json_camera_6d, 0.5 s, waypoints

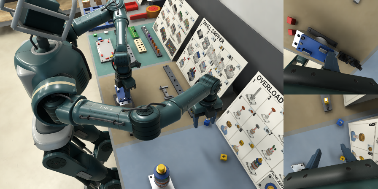R 255 114 1055, 7 72 69, 96 -23 14, 63. L -67 3 1222, 7 72 69, 53 56 -64, 0. Base. Camera 938, -7 -72 -69
{"right": {"position": [0.255, 0.114, 1.055], "rotation": [-0.258, -0.651, 0.714, 0.963, -0.231, 0.138], "gripper": 0.063}, "left": {"position": [-0.067, 0.003, 1.222], "rotation": [0.843, -0.416, 0.341, 0.532, 0.558, -0.637], "gripper": 0.000}, "base": [0.000, 0.000, 0.000]}

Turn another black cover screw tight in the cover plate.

{"right": {"position": [0.255, 0.115, 1.055], "rotation": [-0.257, -0.662, 0.704, 0.964, -0.227, 0.138], "gripper": 0.063}, "left": {"position": [-0.065, 0.005, 1.225], "rotation": [0.798, 0.376, -0.471, -0.598, 0.587, -0.546], "gripper": 0.000}, "base": [0.000, 0.000, 0.000]}
